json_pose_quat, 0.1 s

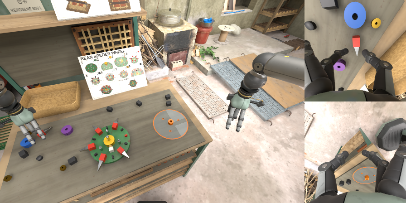R 570 -415 144, 0 0 -100, -96 29 0, 33, tips 0 -26 145, 23 102 129, 0 25 146, -23 101 131. L 517 626 88, 0 1 -100, 78 62 1, 34, tips 0 26 144, 23 -103 129, 0 -25 146, -23 -103 129. Base. Head 0 48. Camera 135 1 728, 67 0 -75, 0 -100 0
{"right": {"position": [0.570, -0.415, 0.144], "rotation": [0.000, 0.598, -0.802, -0.001], "gripper": 0.033, "thumb": [0.000, -0.026, 0.145], "index": [0.023, 0.102, 0.129], "middle": [0.000, 0.025, 0.146], "ring": [-0.023, 0.101, 0.131]}, "left": {"position": [0.517, 0.626, 0.088], "rotation": [0.003, -0.435, -0.901, -0.005], "gripper": 0.034, "thumb": [0.000, 0.026, 0.144], "index": [0.023, -0.103, 0.129], "middle": [0.000, -0.025, 0.146], "ring": [-0.023, -0.103, 0.129]}, "base": [0.000, 0.000, 0.000], "head": [0.001, 0.837]}

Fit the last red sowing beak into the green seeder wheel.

{"right": {"position": [0.569, -0.415, 0.144], "rotation": [0.000, 0.598, -0.802, -0.002], "gripper": 0.034, "thumb": [0.000, -0.027, 0.145], "middle": [0.000, 0.024, 0.146], "ring": [-0.023, 0.104, 0.128]}, "left": {"position": [0.516, 0.630, 0.088], "rotation": [0.001, -0.413, -0.911, -0.004], "thumb": [0.000, 0.027, 0.144], "index": [0.023, -0.102, 0.129], "ring": [-0.023, -0.102, 0.129]}}
